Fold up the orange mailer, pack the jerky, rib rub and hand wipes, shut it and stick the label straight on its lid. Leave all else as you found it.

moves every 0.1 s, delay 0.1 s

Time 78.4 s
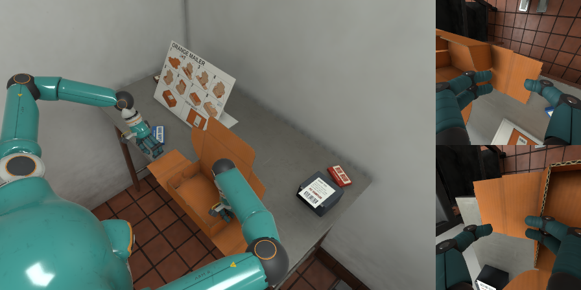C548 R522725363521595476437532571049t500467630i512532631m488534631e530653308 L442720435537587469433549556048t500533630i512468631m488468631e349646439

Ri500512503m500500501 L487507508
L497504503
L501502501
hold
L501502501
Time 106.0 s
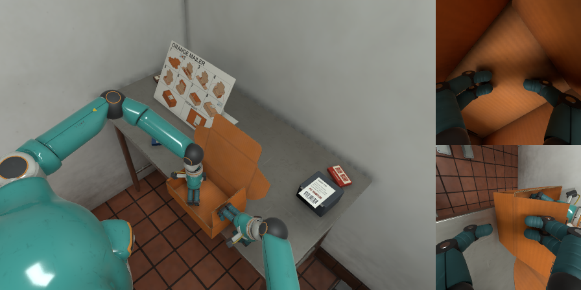C548 R513719364456576548449435556048t500467630i512532631m488532631e535669261 L487742404500600499507501600047t500532630i512468631m488468631e423654431

R484511520
R487513516500501500500 Lt500503502
R491513511495501493500m500502501
R495512507490500487500
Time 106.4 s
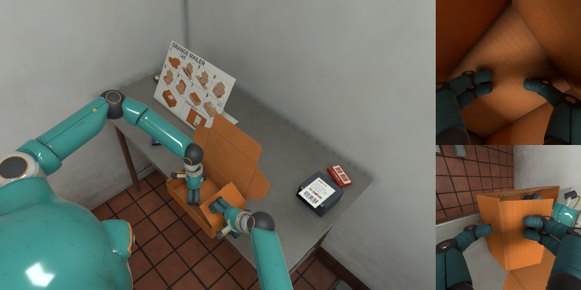C548 R507724370458577547448436557047t500467630i512531630m488531630e536672268 L487742404500600499507501600047t500532630i512468631m488468631e423654431

R497511505487500483500i500502501m500502501e504482528 Lm500492503
R498512503486501481500m500502501
R499514502487502481500i500502502m500501500
R500516502489502481500i500501502m500499500 Li500496503
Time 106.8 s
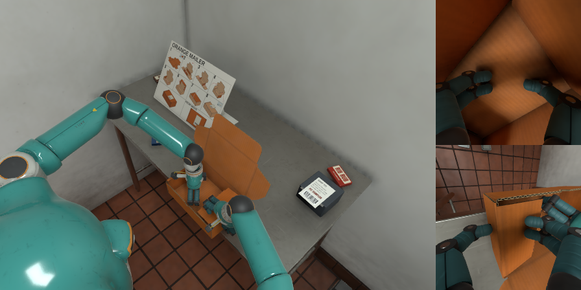C548 R505729371481593532435464567049t500467630i512533630m488533631e537666281 L487742404500600499507501600047t500532630i512468631m488468630e423654431

R500519502493502484500m500499500
R501521502497501488500
R502514501499501493500i500499501 Lt500504502
R501506500
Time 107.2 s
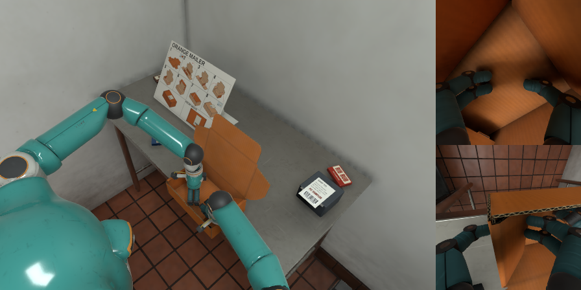C548 R506736371499597526432480570049t500467630i512534632m488532631e536667289 L487742404500600499507501600047t500532629i512467630m488468630e423654431

R501502500i500497500
hold
Rt500503499i500498500m500497499
R502504500500500498500t500504500m500495500
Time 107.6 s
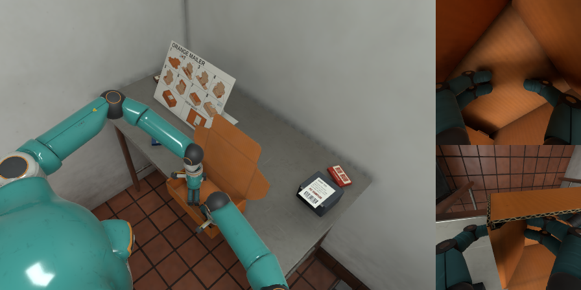C548 R506736371499597526432481571048t500467630i512534632m488531631e536667289 L487742404500600499507501600047t500532629i512468630m488468630e423654431

R503506499500500496500t500504500i500499500m500495500
R503507499500500495500i500499500m500500501
R503508499500501494500t500506498i500495499m500497499
R503508499500501494500t500511495i500490497m500492497
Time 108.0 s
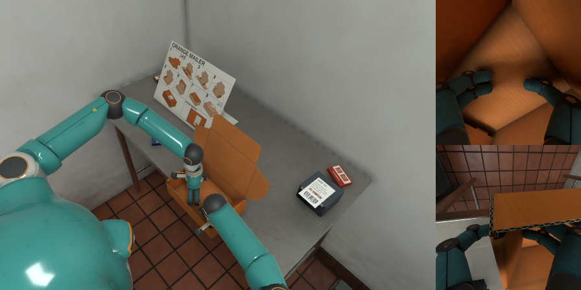C548 R507738370507596526431485571042t500472629i512533632m488529631e535668290 L487742404500600499507501600047t500532629i512468630m488468630e423654431

R503508498500500495500t500515493i500486495m500488495
R503507499500500496500t500512495i500489496
R502505500500501496500t500510497i500491496m500491497 Lt500503502
R500503500500501497500t500509499i500493498m500493499 Li500496504
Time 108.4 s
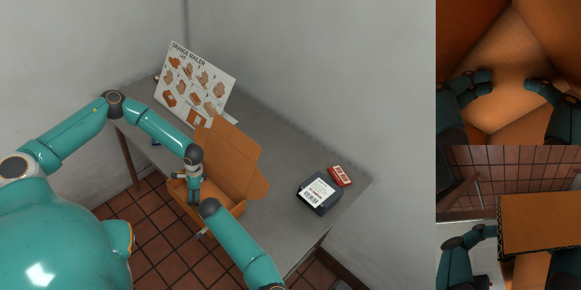C548 R508740369514595526431490572025t500480625i512524628m488522628e535669290 L487742404500600499507501600047t500532629i512468630m488468630e423654431

R501502500499500498500 Lm500492504
R501502500498500499500t500510497i500492498m500492498
R502502499498500499500i500491497m500490497 L499510500
R503502499498501499500t500510496i500490497 L499495500
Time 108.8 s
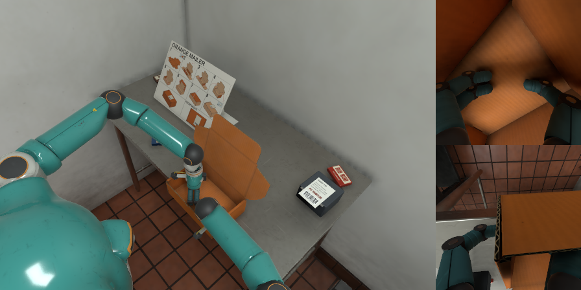C548 R508740369517595525431493572023t500482627i512524629m488521629e535669291 L487742404500600499507501600047t500532629i512468630m488468630e423654431

R503501498498501499500t500510496m500489497 L499476500
R503501498498500499500 L501460500t500501500i500499500m500498501e495474500
R503501498498500499500t500511495i500490497m500489496 L501454500t500499499i500503498m500505498e494472499
R501501498 L500456500i500503497m500507497e494476499
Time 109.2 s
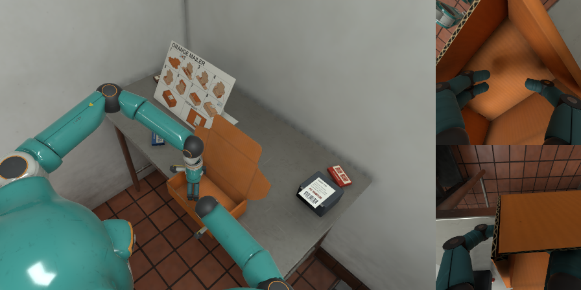C548 R510740368519596523431496573020t500483628i512521629m488520629e535668292 L487727404500600500507500600054t500534631i512465633m488462634e421645432

Rt500512494i500490497m500489496 L501458499i500503498e495478498
L509465494496498500500t500499499e500485496
L519474487492495498500
Rt500511494i500492497m500489496 L530485479488492497500
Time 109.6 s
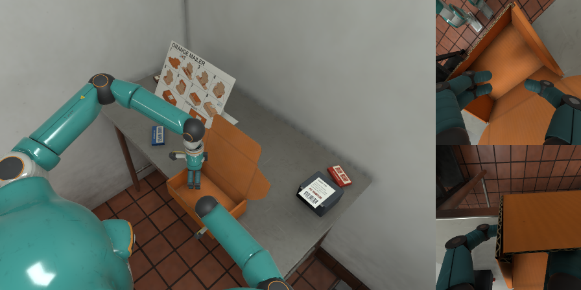C548 R510740368519596522431497573014t500486628i512518629m488517629e535668292 L491711401501600495503505600048t500533630i512468631m488467631e420639430

L539493473484489496500
Rt500511493i500492497 L544498469482488496500e524518486
L544498469482488495500e524518485
Rt500511493i500492497m500490496 L541500470484489495500e522519484
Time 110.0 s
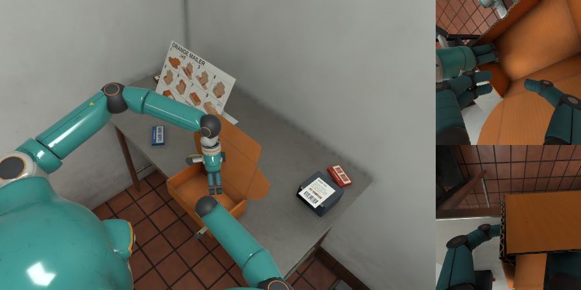C548 R510740368519596522431497573010t500488627i512516629m488515628e535668292 L509708387510595471488530594048t500533630i512468631m488468631e430645424

L538504472487491496500e522519482
L531510474492495498500e521516480
Rt500511494m500490497 L524517476497498499500
Ri500494498 L518518481
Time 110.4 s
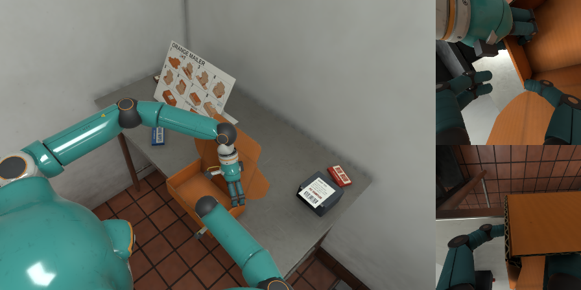C548 R510740368519596522431497573005t500491626i512513628m488512628e535668292 L523712375516590460481543588048t500533630i512468631m488468631e440653415

Rt500509496i500495499 L514518485
Rt500506497i500496499m500493497 L508517491
R500502500i500496499 L502515497
R500503500t500507496i500495498m500491496 L499513501
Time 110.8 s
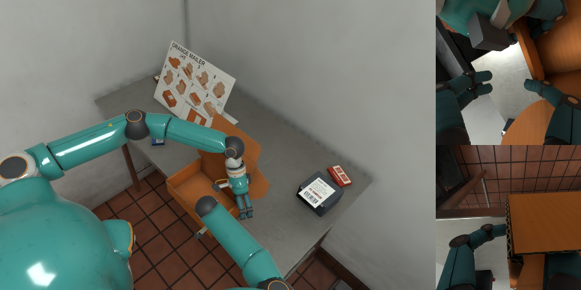C548 R510740368519596522431497573005t500491627i512513629m488513629e535668292 L527718371516590460481543588048t500533629i512468631m488468631e444657411

L499512501t500501501
R500503500 L499514500
Rt500508496 L499516500
R500504501t500509495i500493497m500490495 L498518500t500506504
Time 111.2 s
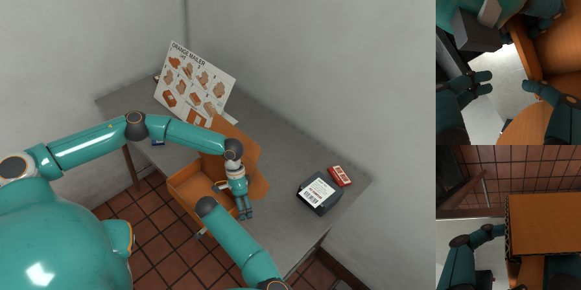C548 R510740368519596522431497573005t500491627i512513630m488512630e535668292 L527720372517591461481542589043t500528626i512468631m488468631e444658411

R499504501t500511494i500492496m500488494 L497520499t500508505
Rt500511494 Lt500510506
L498518498t500512508
Lt500513508
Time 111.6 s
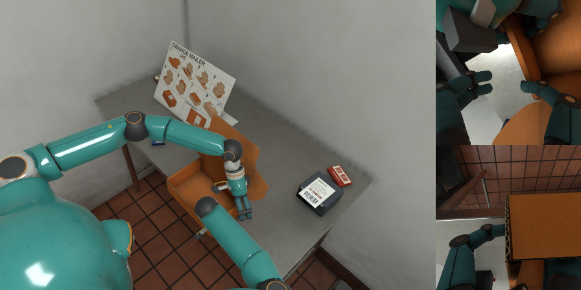C548 R510740368519596522432497573004t500491627i512513630m488513630e535669292 L527721372518591463481540589042t500527624i512468631m488468631e444658411

Lt500515509
Lt500516509
Rt500508496i500494497m500491495
Rt500507497i500496498m500492496
Rt500506498i500496499
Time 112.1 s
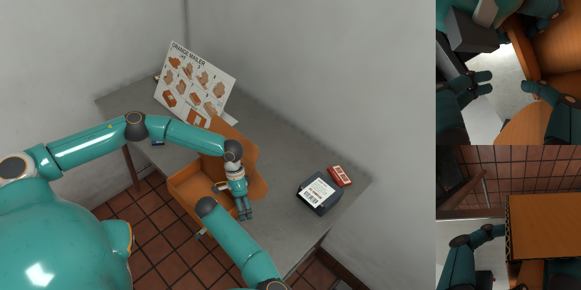C548 R510740368519596522432497573005t500491627i512513630m488513630e535669292 L527721372518591463480540590043t500528625i512468631m488468631e444658410

Rt500505498i500497499 L498517499
L498506499t500515509e497504503
Rt500504499m500493497 L498493499t500515508e497496504
Ri500498499 L495483503e493492509
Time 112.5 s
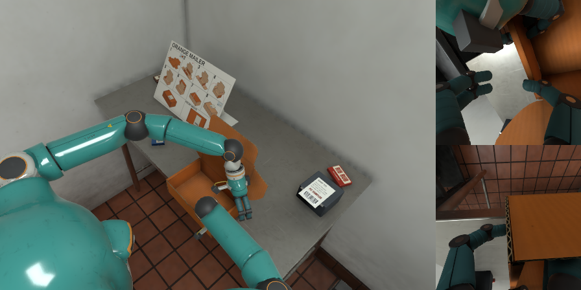C548 R510740368519596522431497573005t500491627i512513630m488512630e535669292 L526719372516591462481540589050t500535631i512468631m488468631e444656411

L489476509e488488515
L474476518498500501500t500497498e477484525
L459484528500501503500t500492496e467485534
Rm500494497 L452490534501501504500t500492496e461487536
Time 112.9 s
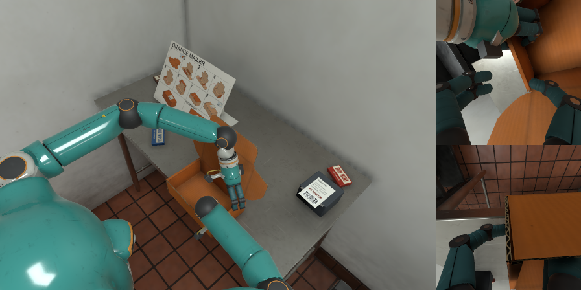C548 R509740368519596522431497573005t500490628i512513630m488512630e535668292 L516709379515591461480541589054t500539632i512468631m488468631e434649421

Ri500498500 L451491535501501504500t500495498e459489533
L451490534501502504500e459489529
L452490534501502505500e459490524
L457492537502502505500e463492519
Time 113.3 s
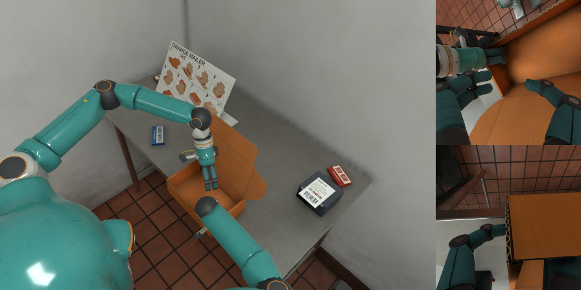C548 R509740368519596522431497573005t500490628i512513630m488512630e535669292 L494705394510592463480538590049t500534630i512468631m488468631e416644434

R501503500 L464494541502502504500e467494514
R507503505 L475501545503503503500e477499510
R514503512 L485503550504503502500e486501506
R517503515 L490506552504504502500e493504504
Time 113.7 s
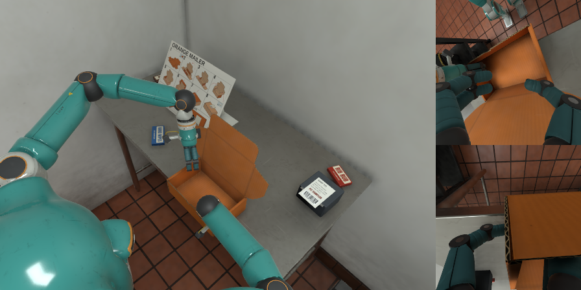C548 R512740370519596522431497573005t500491628i512513630m488512630e535668293 L482703414505594467482533593049t500534630i512468631m488468631e404643439

R519503516 L493504553505504501500e495503502
R518503516 L494506551505504500500e497503501
R518503516 L495505547506504498500
R517503516 L500505539507505492500
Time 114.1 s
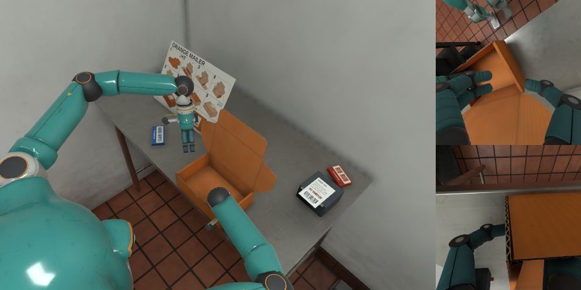C548 R520740378519596522431497573005t500491628i512513630m488512630e534668296 L479705436504596474488526596049t500534630i512468631m488468631e402644440

R516503515 L507504529508507486500
R514503512 L511504523508508481500
R510503508 L513504519508509479500
R505503504 L513504519508509478500
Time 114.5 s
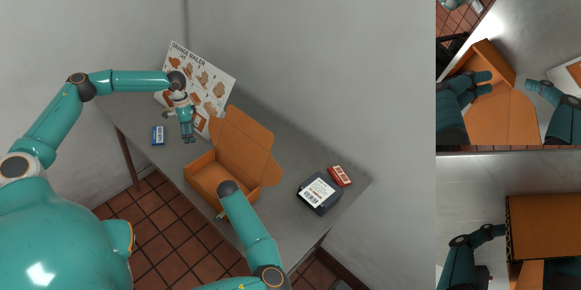C548 R525740383519596522431497573005t500491628i512513630m488512630e533669299 L484706447527595483505516599049t500534630i512468631m488468631e394647443

L514504519508509478500
L514504519508508478500
L514504519508509478500e481514504
Re500498502 L514504520508509478500e483517503
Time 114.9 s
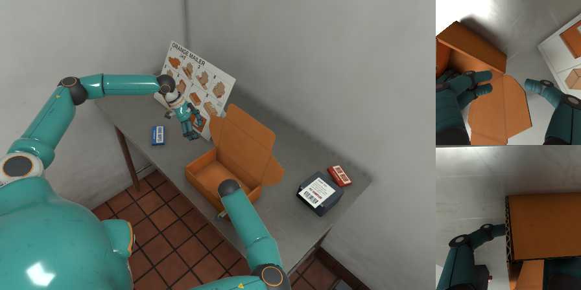C548 R526740383519596522431497573005t500491628i512513630m488512630e533669299 L491707456555583489522499598049t500534630i512468631m488468631e385653445

L513505519508508478500e486522502
L511503516506507482500
R501503500 L507503512505505487500
L504503506
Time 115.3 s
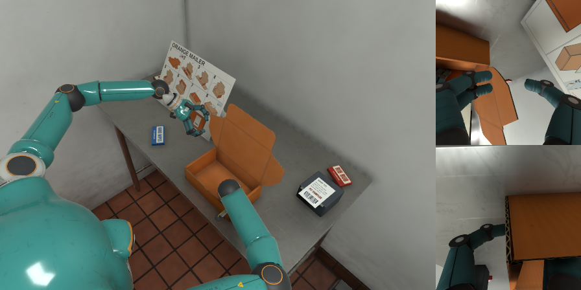C548 R526740383519596522431497573005t500491628i512513630m488512630e533668300 L496708463574566489529483594049t500534630i512468631m488468631e381662445

L502502502501500498500
L501500500500500499500
L500501500
hold
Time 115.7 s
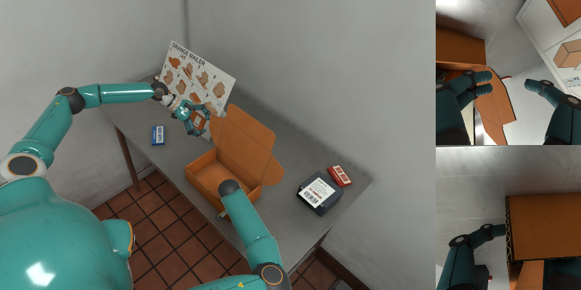C548 R526740383519596522431496573005t500491628i512513630m488512630e533668300 L496708463575565489529481594049t500534630i512468631m488468631e381663445

hold
Rt500503500i500498499
hold
L500501499
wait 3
R501505500t500505498i500497499m500492496 L504503496
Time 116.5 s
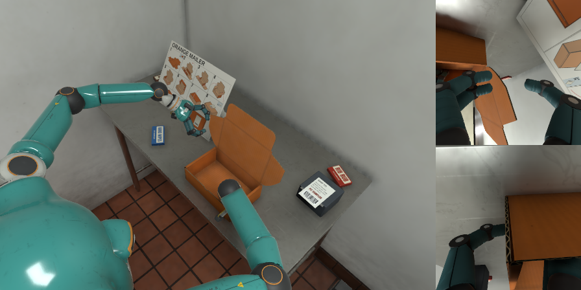C548 R526740383519596522431496573005t500490628i512513630m488512629e533668300 L496709463575565489529481594049t500534630i512468631m488468631e381663445

R501508500t500510495i500493497m500489494 L509505490499499500500
R501509500t500511494i500492496m500488493 L515508483
R501510500499501500500 L517509479500498499500
R501511500t500511494 L512509477e505496500
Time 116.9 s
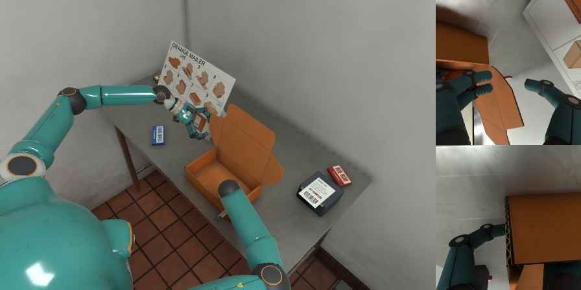C548 R526741383519595523431496573004t500491627i512512629m488512628e533668300 L500711457576565490528482594049t500534630i512468631m488468631e384664445

Rt500512493i500491495m500489496 L503506478499499499500e498492501
L491504479
L482501479
L480500476
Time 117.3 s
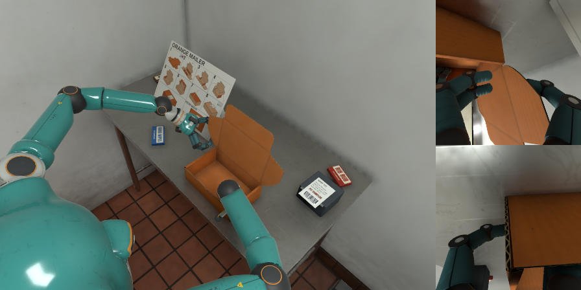C548 R526741383520595523432497573005t500491627i512512629m488512628e533668300 L499713448577564491526482595050t500534630i512468631m488468631e380660446

L483500474t500498499
L491500471
L500500470t500496499
L507503472t500496500
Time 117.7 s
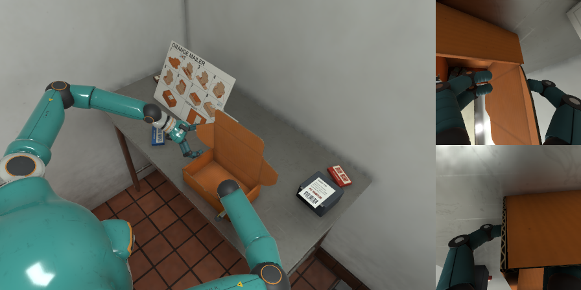C548 R526741384520595523431497572005t500490627i512512628m488513628e533669300 L493713436577563491526482595051t500536630i512468631m488468631e376656445

L513506474t500495500
L516506477e518506500
L514506480t500496500
L500499488500500502500t500498500
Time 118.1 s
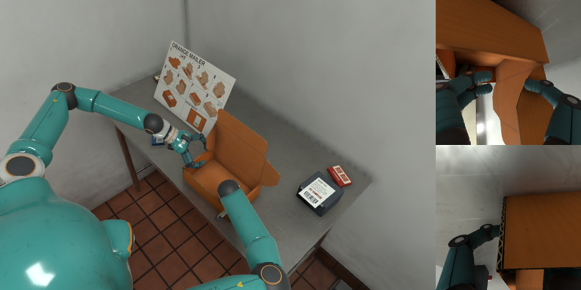C548 R526741383519595523431497573005t500491627i512512628m488512628e533669300 L497715426577564491526482595047t500532630i512468631m488468631e382659445

L486492495500499505500t500499500
L489488499499497514500t500501500
L499489499498495522500
L505490498497495527500t500502500
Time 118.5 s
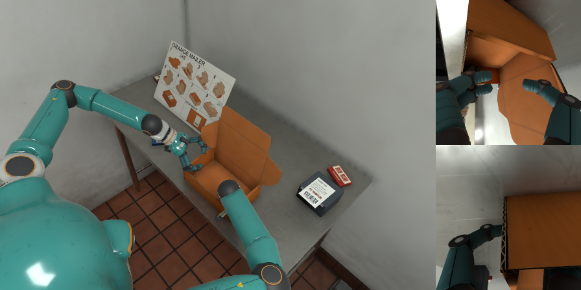C548 R526741384520595523431497573005t500491627i512512628m488513629e533669300 L494711423567574493525487596046t500531630i512468631m488468631e385652445

L506492498497494529500t500502500
L507490498497494529500
L507490498498494528500
L507492498498494528500
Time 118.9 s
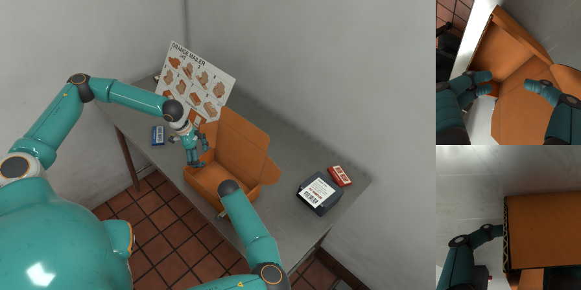C548 R526741384520595523431497573005t500491627i512512628m488513629e533669300 L495708422532595493519501598048t500533630i512468631m488468631e406645439

L509497498499494526500
L514510496502493518500e545500473
L519525495505492509500e535507478
L517534496505493503500e524514485
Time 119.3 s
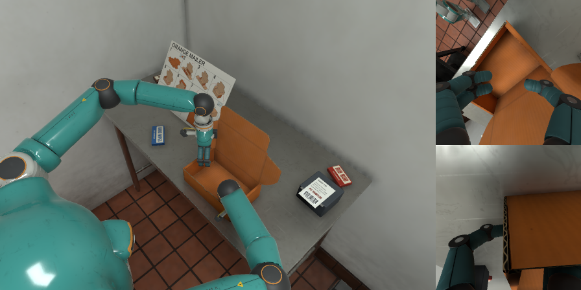C548 R526741384519595523431497573005t500491627i512512628m488513629e533668300 L499709420501600495508505600048t500533630i512468631m488468631e425645428

L512540498504495501500e515519491
L507537501
L502538501
L501537501501500499500
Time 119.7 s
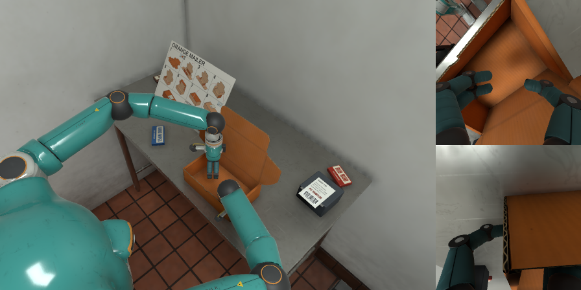C548 R526741384520595523431497573005t500491627i512512628m488513629e533669300 L503726419499600499502501600048t500533630i512468631m488468631e430654426

L501536501
L501531500
L501525500
L501520500e502508497
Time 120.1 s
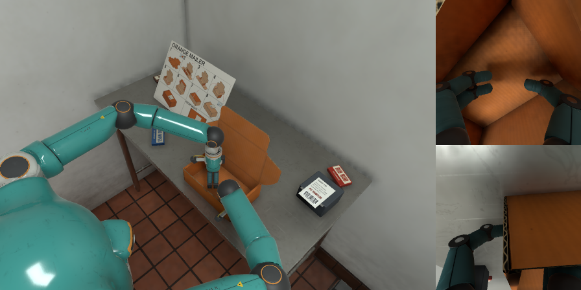C548 R526741384519595523431497573005t500491627i512512628m488513629e533669300 L503740419500600500502500600048t500533630i512468631m488468631e431662425

L500515501
L500512502
Lm500500501
Li500499502
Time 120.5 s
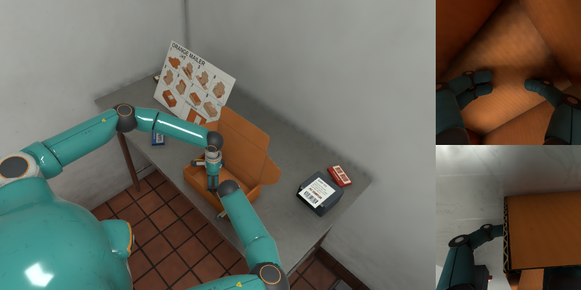C548 R526741384520595523431497573005t500491627i512512628m488513629e533668300 L503742419501600500502500600048t500533629i512468629m488468629e431662424

hold
R502502501500500500500 Lm500500502
Lt500500502
Li500499503m500500503
hold
R501501501500500500500
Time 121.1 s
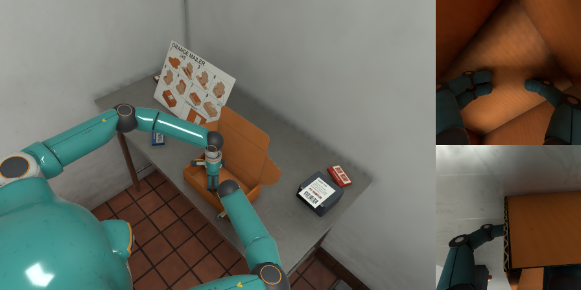C548 R526741384520595523431497572004t500491627i512512629m488513630e533669300 L503742419501600500502500600048t500533629i512468629m488468630e431662425

Lt500500502i500499503m500500503
hold
Li500499503m500500503
Lt500501502i500499503m500500503
Li500499503
Li500498503m500500503
Lt500501502i500498503
Li500498504m500500503
Rt500507496i500495498m500493497
Rt500501500i500499500m500499500
Rt500499500i500501500m500501500
Rt500497500i500503500m500503500
Rt500496500i500504500m500504500 Li500497503
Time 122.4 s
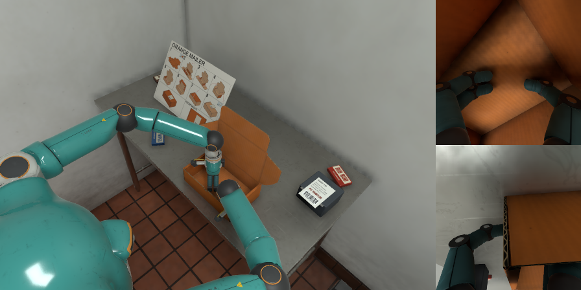C548 R526741384520595523431497572007t500489628i512514629m488514630e533668300 L503742419501600499502501600048t500533630i512468631m488468631e431662425

Rt500490500i500508500m500507500
Rt500482502i500515501m500515500
Rt500481502i500515502m500515500
Ri500511501
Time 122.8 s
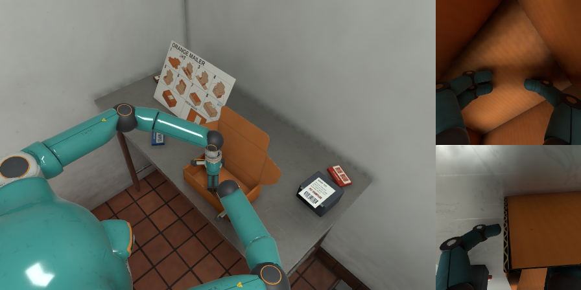C548 R526741384520595523431497572036t500474630i512526630m488526630e533668300 L503742419501600499502501600048t500533630i512468631m488468631e431662425

Rt500493501 Lt500502502
hold
Lt500501502i500496503m500499502
Rt500500499
hold
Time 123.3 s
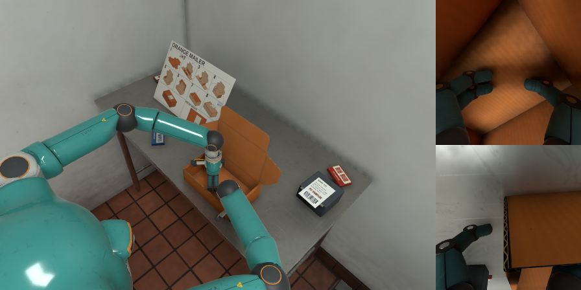C548 R526741384520595523431497572048t500467629i512532631m488532630e533668300 L503742419501600499502501600048t500532630i512468631m488468631e431662425

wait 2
R501495500499500501500
R501484499499501501500 Lm500500502
R502473500
R501467500
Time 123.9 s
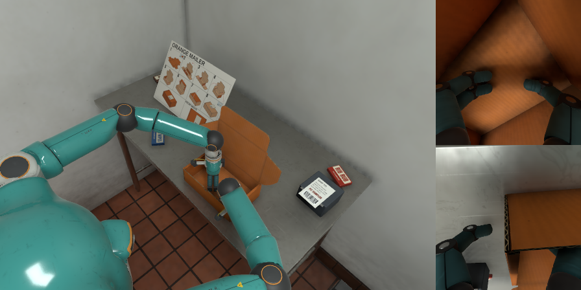C548 R526736383520596522432497573048t500467629i512532631m488532630e533665299 L503742419501600499502501600048t500532630i512468631m488467631e431662425

R501463501
R501463501
R503466501499497502500
R507472499497492505500 Li500496502
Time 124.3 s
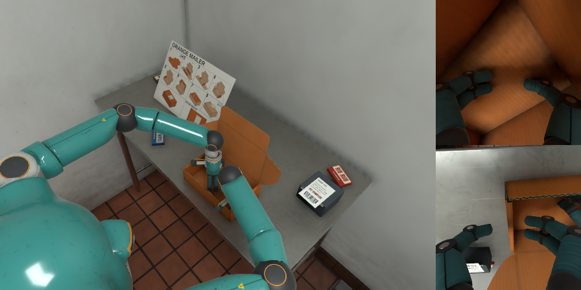C548 R525720383519596522431497573048t500467629i512532631m488532630e534657298 L503742419501600499502501600048t500532630i512468631m488467631e431662425

R512479496496486508500
R515486495495481510500
R518491494494478512500
R518492494494476513500 Lm500501501
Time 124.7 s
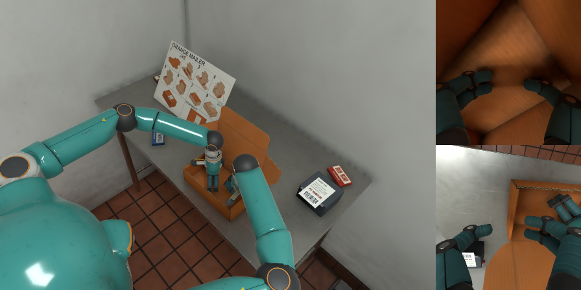C548 R530710381502598519417491555048t500467629i512532631m488532630e534655296 L503742419501600499502501600048t500532630i512468630m488467631e431662425

R518493495496476512500
R518493497499477511500e498500509
R518495499503480507500 Li500497503
R520498504508483499500 Lt500502502
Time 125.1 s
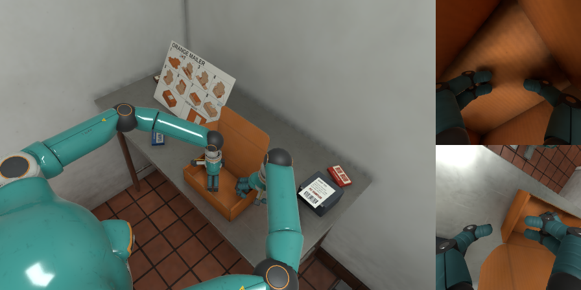C548 R537707378480597512406477525048t500467629i512532631m488532630e534655299 L503742419501600500502500600048t500532630i512468630m488467630e431662425

R521501508514486494500 Lm500501502
R522503511519489491500
R523505513523490489500
R523505513524490489500
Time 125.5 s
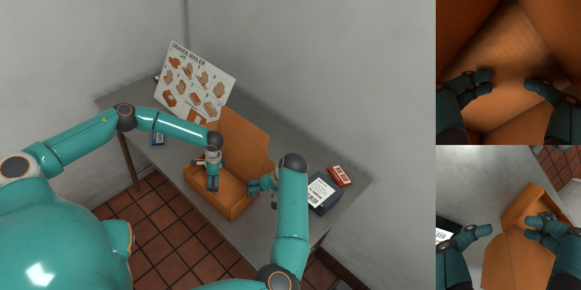C548 R546707382485594531401484500048t500467629i512532631m488532630e536659291 L503742419501600500502500600048t500532630i512468630m488467630e431662425

R523505513523491489500 Lm500501502
R523505513524491489500
R522506514523491490500e500520481
R521507514522491490500 Lm500502502
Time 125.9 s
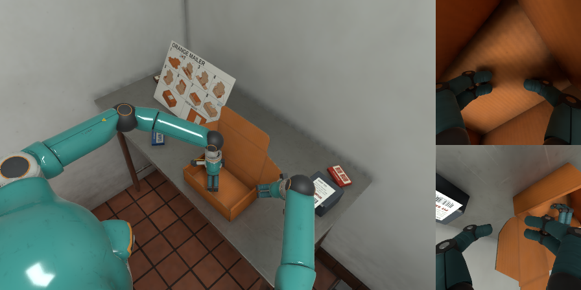C548 R555708389492579561402503483048t500467629i512532631m488532630e537668282 L503742419501600500502500600048t500532630i512468630m488467630e431662425

R514507516518493492500
R500510519511496495500
R489511522505499498500
R482513522
